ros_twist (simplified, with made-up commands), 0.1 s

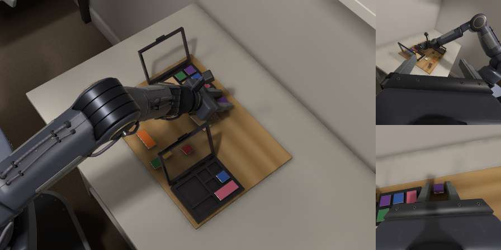R 723 -60 28, 80 3 -60, 4 -100 0, 40. L 364 253 320, 47 -84 -26, -80 -53 27, 110. Base. Camera 259 -639 1110, 27 44 -86, 87 -49 3

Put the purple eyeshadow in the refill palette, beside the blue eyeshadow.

right_twist: {linear: {x: 0.000, y: 0.000, z: 0.000}, angular: {x: 0.00, y: 0.00, z: 0.00}}
right_gripper: {position: 0.022}
left_twist: {linear: {x: 0.000, y: 0.000, z: 0.000}, angular: {x: 0.00, y: 0.00, z: 0.00}}
left_gripper: {position: 0.110}
cmd_vel: {linear: {x: 0.000, y: 0.000}, angular: {z: 0.00}}
